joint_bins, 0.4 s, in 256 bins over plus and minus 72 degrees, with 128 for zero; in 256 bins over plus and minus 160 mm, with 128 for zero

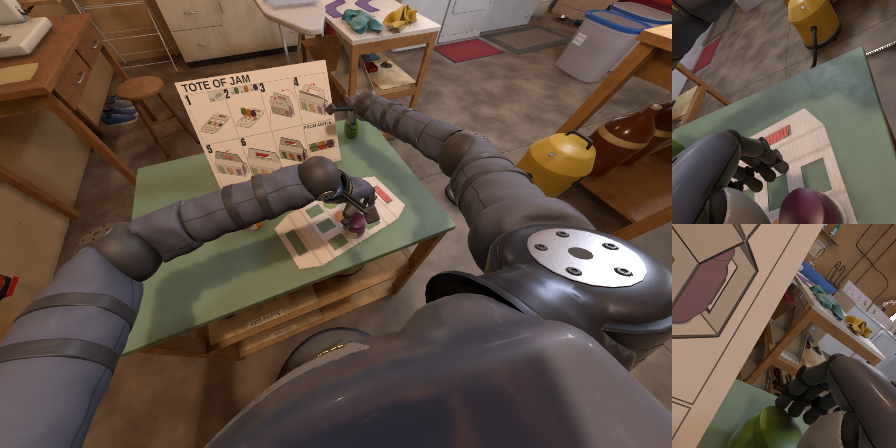R joints 65 40 -68 52 28 -39 56, 776 -443 65, 32 -13 -94, 87 -36 34, 47, tips 15 16 125, 21 76 125, 4 78 125, -12 78 122, -27 80 110. L joints 72 -5 -86 94 55 -63 30, 381 -234 93, 0 0 -100, -33 94 0, 73, tips 15 -3 125, 21 -91 126, 3 -91 126, -13 -88 122, -28 -90 109. Torso joints 602. Base. Head -28 57. Camera 112 -33 560, 48 -25 -84, -46 -89 0

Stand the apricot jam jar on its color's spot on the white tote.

125 124 128 120 126 134 129 96 128 129 127 128 125 128 128 129 128 128 124 128 128 124 128 132 149 133 135 148 138 101 255 128 131 128 128 125 128 128 125 128 128 124 129 127 122 126 129 128 128 128 128 128
